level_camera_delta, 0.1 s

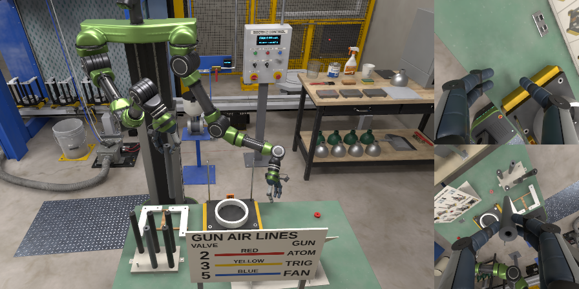R -198 643 916, -1 100 0, -92 -1 39, 17, tips 0 -17 145, 12 16 146, -12 17 146. L 284 1115 1135, 10 94 -31, -59 -20 -78, 43, tips 0 31 145, 12 -30 146, -12 -30 146. Base. Camera 1221, -1 56 83, 100 2 0

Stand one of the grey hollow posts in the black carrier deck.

R549490551501492500485t500510497i500491497m500489496 L500500500500500500501t500500500i500500500m500500500 B500500500
